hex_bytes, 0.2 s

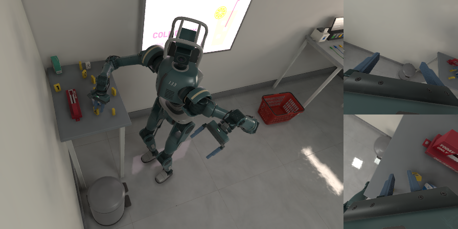R -268 1204 952, -11 96 -26, -92 0 39, 34. L 284 887 550, -70 54 -46, -56 -3 83, 110. Base. Camera 1298, 13 77 62, 99 -17 0

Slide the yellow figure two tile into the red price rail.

7FF8387FD7347F6AFFB00800800800800800800000800800800
